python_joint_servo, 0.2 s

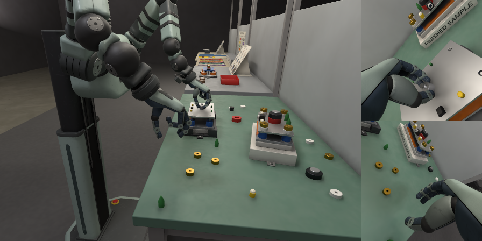R joints 163 15 -55 128 -43 -14 -59, 373 -389 1017, 0 0 -100, 94 34 0, 38, tips 12 14 104, 20 64 105, 5 65 105, -8 34 55. L joints 142 -5 40 129 40 17 33, 437 51 948, 2 -4 -100, -100 -5 -2, 13, tips 12 -26 104, 20 -52 105, 5 -52 105, -8 -36 47. Torso joints 724. Base. Camera 459 -885 1248, -11 92 -37, 99 12 1
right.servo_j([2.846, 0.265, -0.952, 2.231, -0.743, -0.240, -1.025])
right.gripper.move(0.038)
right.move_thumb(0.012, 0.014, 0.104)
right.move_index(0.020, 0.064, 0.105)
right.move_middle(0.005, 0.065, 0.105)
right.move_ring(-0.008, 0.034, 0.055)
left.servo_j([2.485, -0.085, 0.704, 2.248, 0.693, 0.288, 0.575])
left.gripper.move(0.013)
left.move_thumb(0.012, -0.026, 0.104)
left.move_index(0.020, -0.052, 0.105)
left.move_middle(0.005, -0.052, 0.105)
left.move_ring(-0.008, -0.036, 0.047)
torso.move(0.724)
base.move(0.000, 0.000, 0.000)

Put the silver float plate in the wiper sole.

left.servo_j([2.475, -0.092, 0.702, 2.250, 0.695, 0.300, 0.582])
left.gripper.move(0.000)
left.move_thumb(0.013, -0.034, 0.102)
left.move_index(0.020, -0.047, 0.104)
left.move_middle(0.005, -0.047, 0.102)
